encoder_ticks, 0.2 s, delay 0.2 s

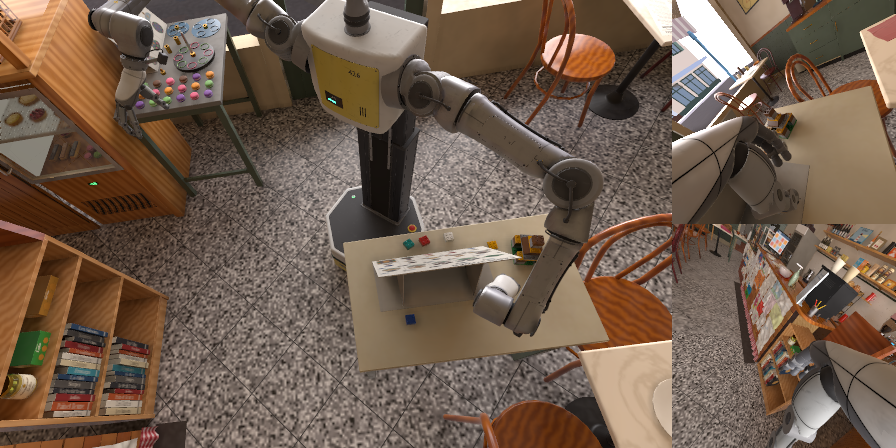R joints 56 112 -48 112 -81 57 -157, 503 -438 555, 0 0 -100, 100 0 0, 104, tips 9 -10 133, 25 112 135, 6 113 135, -11 113 131. L joints 35 90 -79 80 -86 82 -13, 303 646 174, 0 0 -100, 99 -17 0, 40, tips 14 -22 133, 26 -78 135, 7 -79 135, -11 -43 71. Torso joints 861. Base. Camera 750 503 1268, -32 -34 -88, -58 81 -11
2688,3327,1507,3318,1123,2693,262,104,9,-10,133,25,112,135,6,113,135,-11,113,131,2443,3076,1152,2956,1070,2981,1905,40,14,-22,133,26,-78,135,7,-79,135,-11,-43,71,861,0,0,2048

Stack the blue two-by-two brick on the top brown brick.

2687,3328,1507,3319,1124,2691,261,104,9,-10,133,25,112,135,7,113,135,-11,113,131,2533,2984,1165,2992,978,3064,1936,40,14,-23,133,26,-77,135,7,-78,135,-11,-43,71,861,0,0,2048
